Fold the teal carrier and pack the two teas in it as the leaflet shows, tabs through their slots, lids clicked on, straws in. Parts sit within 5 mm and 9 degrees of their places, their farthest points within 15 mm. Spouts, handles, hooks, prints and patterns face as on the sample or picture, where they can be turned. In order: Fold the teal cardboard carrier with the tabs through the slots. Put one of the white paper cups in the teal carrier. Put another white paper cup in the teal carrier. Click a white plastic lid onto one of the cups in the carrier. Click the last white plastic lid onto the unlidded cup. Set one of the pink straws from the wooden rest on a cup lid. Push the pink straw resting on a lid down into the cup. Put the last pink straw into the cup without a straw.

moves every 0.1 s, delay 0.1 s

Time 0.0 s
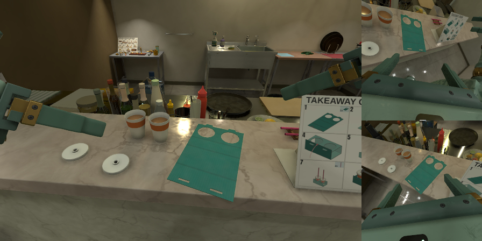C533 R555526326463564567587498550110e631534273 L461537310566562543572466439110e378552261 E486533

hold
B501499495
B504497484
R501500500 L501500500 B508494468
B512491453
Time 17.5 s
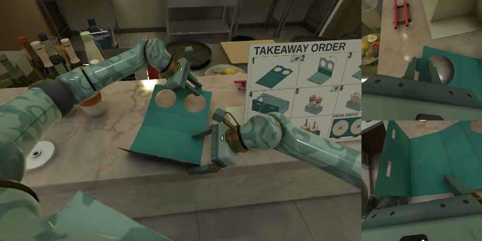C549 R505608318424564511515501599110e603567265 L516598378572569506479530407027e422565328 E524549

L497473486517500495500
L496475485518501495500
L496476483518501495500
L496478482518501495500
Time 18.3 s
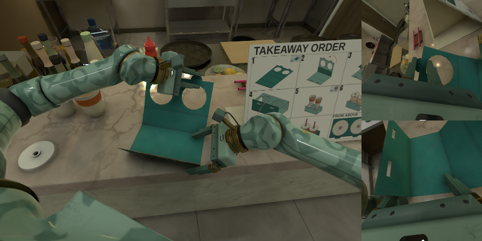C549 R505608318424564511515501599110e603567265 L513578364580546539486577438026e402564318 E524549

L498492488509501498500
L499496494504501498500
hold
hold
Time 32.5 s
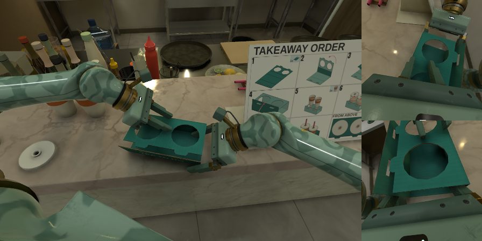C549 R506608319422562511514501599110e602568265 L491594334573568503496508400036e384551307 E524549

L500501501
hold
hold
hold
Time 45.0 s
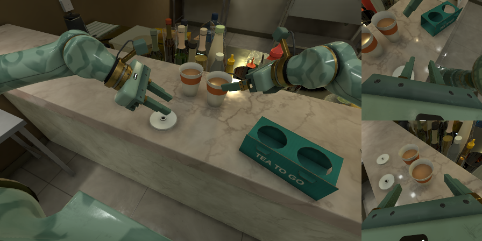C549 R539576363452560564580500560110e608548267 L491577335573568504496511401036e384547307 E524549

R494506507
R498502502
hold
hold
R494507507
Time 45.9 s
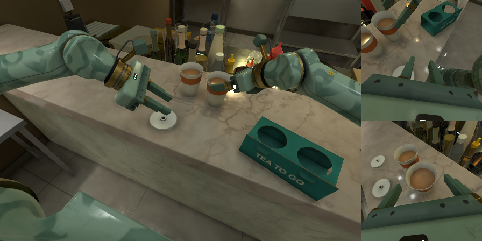C549 R533584371452560564581500559110e598552274 L491577335573568504496511401036e384547307 E524549

R489514515
R490511512
R492509511
R496505506
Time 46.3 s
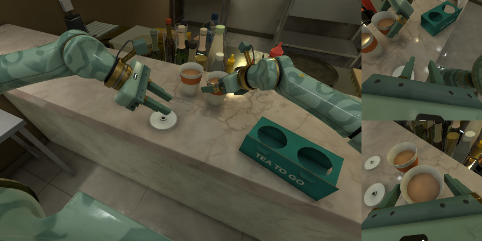C549 R527591379452560564581501559110e588555279 L491577335573568504496511401036e384547307 E524549

hold
R500499499
hold
R500499500500500500472
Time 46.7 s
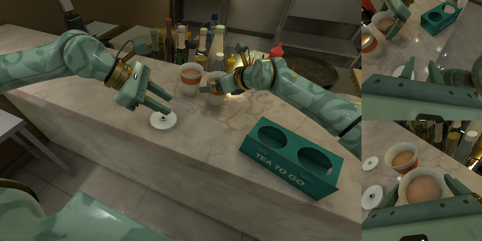C549 R526592380452560565581500559110e585556280 L491577335573568504496511401036e384547307 E524549

hold
hold
hold
hold
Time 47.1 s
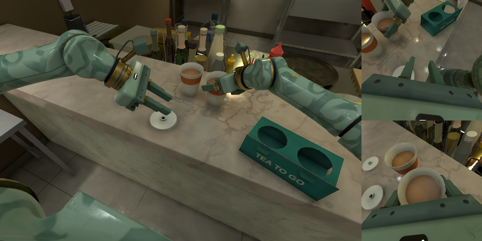C549 R526592380452560564581501559086e585556280 L491577335573568504496511401036e384547307 E524549

hold
R499489499
R501477498
R507469492
R514470482
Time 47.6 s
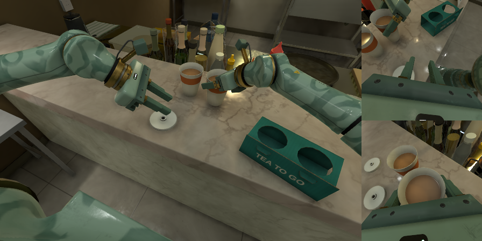C549 R526588380452560564581501559086e586553280 L491577335573568504496510401036e384547307 E524549

R523474471501501500500
R529478464
R532482460500501500500
R532484458
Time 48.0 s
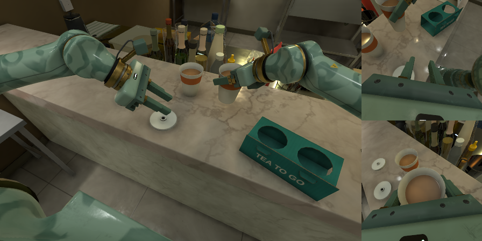C549 R535578369453560565581500558086e601549272 L491577335573568504496510401036e384547307 E524549

R532485458500501500500
R532486458
R532487457500501500500
R532487456
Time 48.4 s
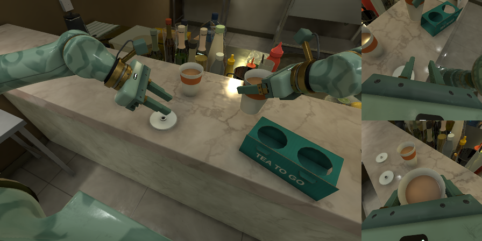C549 R549572352455560566582500557086e618546257 L491577335573568504496510401036e384547307 E524549

R531488456500501501500
R531489456500501501500
R530491456500501500500
R530491456500502500500
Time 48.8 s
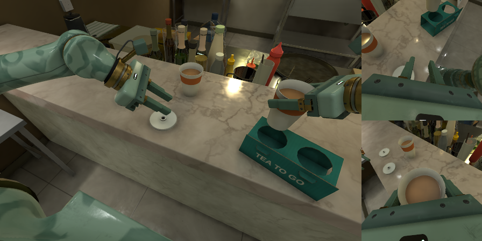C549 R563568333455560567583500555086e629544237 L491577335573568504496510401036e384547307 E524549

R529494456
R526497459500501500500
R518504469500501500500
R510508482
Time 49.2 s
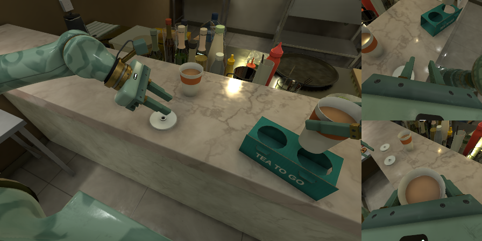C549 R576566315457560568585500553086e633542214 L491577335573568504496510401036e384547307 E524549

R505506492
R502501497
hold
hold
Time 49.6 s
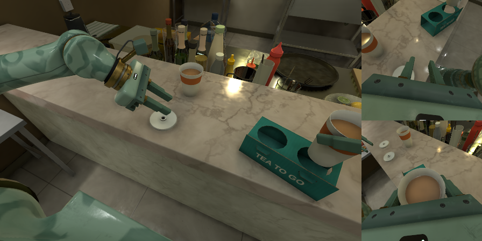C549 R579569310457560568585500553086e633542207 L491577335573568504496510401036e384547307 E524549

hold
E499499
E482493
E454482
E426472
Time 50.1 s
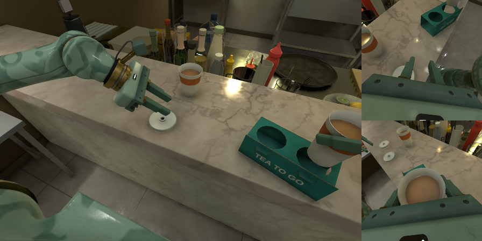C549 R578569311456560567584500554086e634542209 L490578335573568505497511401036e383548305 E523549

E414467
E425471
hold
hold
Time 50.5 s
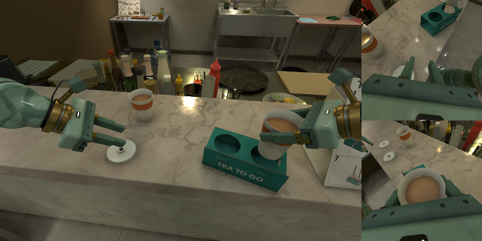C541 R549571330437560550563500578086e635544251 L458580325567568528529511405036e366550263 E505542

hold
hold
hold
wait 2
R501509499
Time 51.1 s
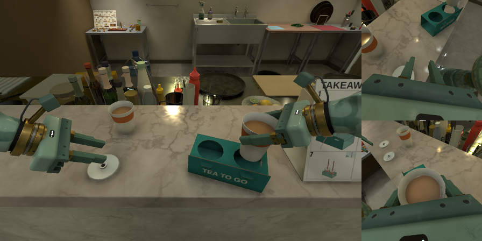C540 R541572333434560545556500583086e633544261 L451580321565568533536511407036e364550252 E500540

R501520499
R501527499
R501529499
R500528499e499505501
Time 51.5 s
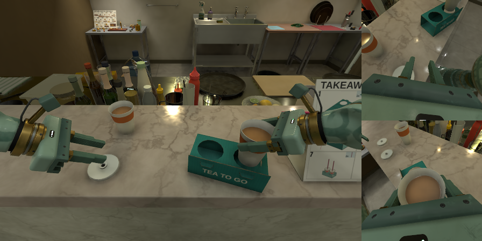C540 R541580333434559545556500583086e633547260 L451580321565568533536511407036e364550252 E500540

R500525499500500499500
R501517499
R501512498
R501509498
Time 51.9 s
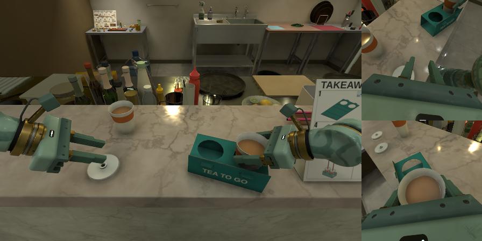C540 R541591333434560545556500583086e632549261 L451580321565568533536510407036e364550252 E500540

R500508498
R500504499
hold
hold
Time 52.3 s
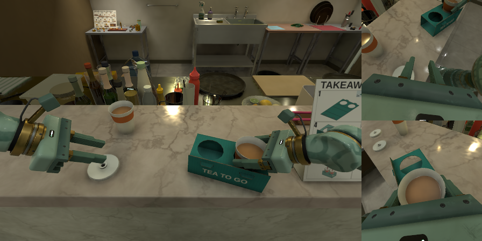C540 R541594333434559545556500583086e632550261 L451580321565568533536511407036e364550252 E500540

R500499500500500500500
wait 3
R500498499
hold
hold
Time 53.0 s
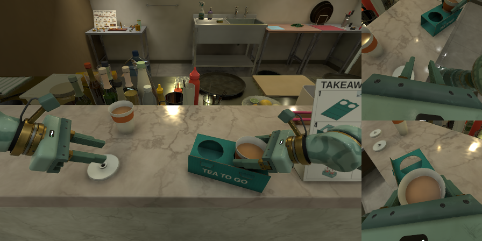C540 R542594333434559545556500583086e632550261 L451580321565568533536511407036e364550252 E500540

hold
R500499499500500500510 L499500501500500500540
R500501500500500500507 L497502511500498498540
R499503499 L495503523500496496540
L490503536500493495535
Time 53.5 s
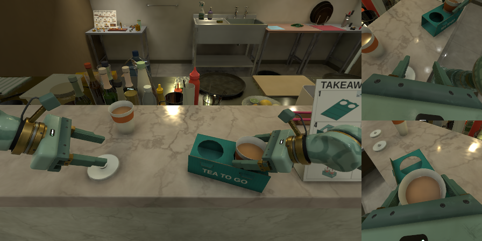C540 R542594334434559546556500583093e632550261 L451580323566568534537510408075e365551253 E500540

R501501499 L486501543500490495500
R505496496 L483499545499488495500
R511490492 L481497546499487495500
R517484487 L480496546500487496500
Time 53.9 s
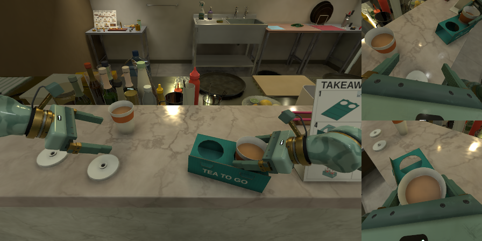C540 R542594333434559545557500582093e633550260 L445581340566563542550506413110e368556259 E500540

R521480484 L481496546499486497500
R523478483 L484498544499486498500
R522479484 L489501540499488498500
R518483488 L496504530499491499500
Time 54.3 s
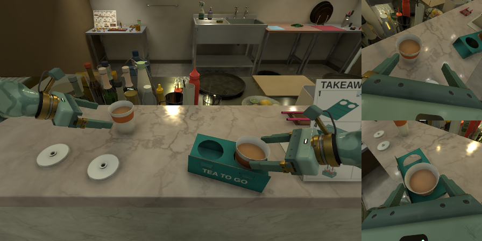C540 R551586327434560546557500582093e637544249 L437580360560560553566501425110e372559268 E500540

R513488492 L502506519
R508493496 L503504510
L501501504501499500500
hold
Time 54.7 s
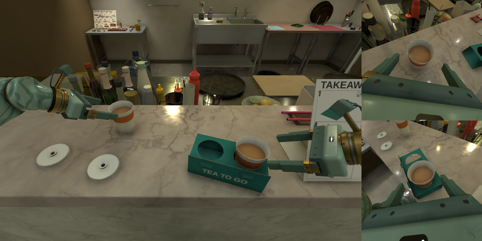C540 R557581323434560546556499583093e638540241 L437582369556560557571500430110e377562274 E500540

L500499499
hold
hold
R500499499
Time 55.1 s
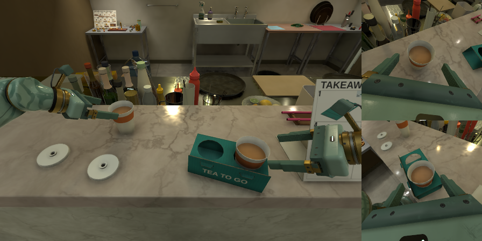C540 R557581323434560545556500583093e638540241 L437582370556560557572500430110e377562274 E500540

hold
L503504504
L509510512
L514516518
L518519520
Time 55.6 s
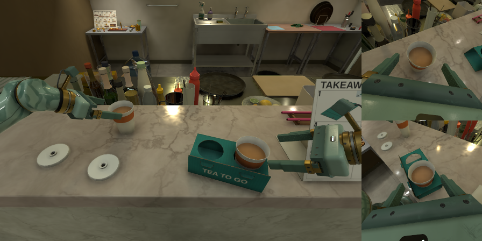C540 R557580323434560546556499583093e638540241 L440585373556560557572500430110e379563276 E500540

R500500500 L517518518
L515515515
L512513512
L510511510
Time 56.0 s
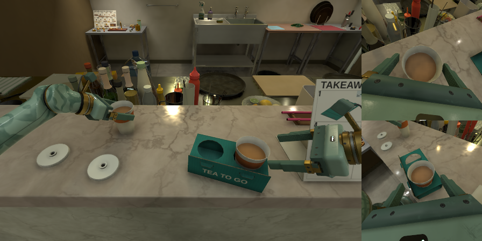C540 R557581323434560546556499583093e638540241 L447593381556560557572500430110e387567283 E500540

L507508507
L503503503
hold
hold
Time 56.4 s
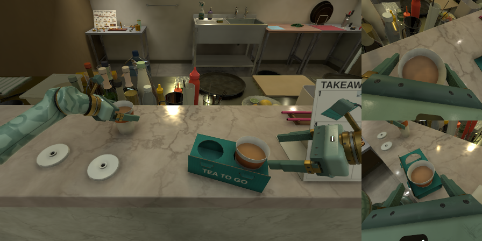C540 R557581323434560545556500583093e638540241 L449596383556560557572500430110e390569286 E500540

hold
L500500499500500500472
hold
hold
L500499500
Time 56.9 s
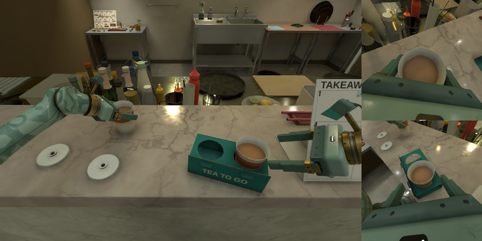C540 R557581323434560545556500583093e638540241 L449596383556560557572500430086e390569286 E500540

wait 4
L500498500
hold
hold
L500487500
L502476499
L509472495500501500500
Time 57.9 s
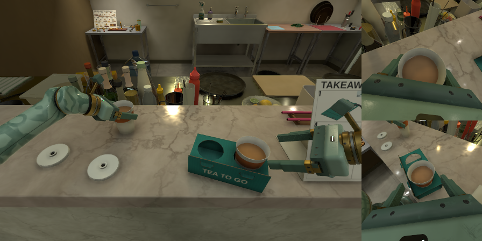C540 R557581323434560545556500583093e638540241 L449594383556560557572500430087e390568286 E500540

L519475488500503500500
L532479481500506500500
L542485476500507500500
L547488474501508500500
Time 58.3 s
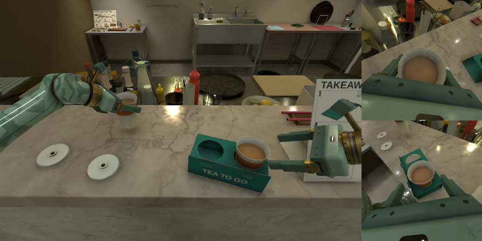C540 R557581323434560545556500583093e638540241 L457584379558560555569500427087e390564288 E500540

L549490473500509500500
L548490473500509500500
L548490473500509500500
L547490473500509500500
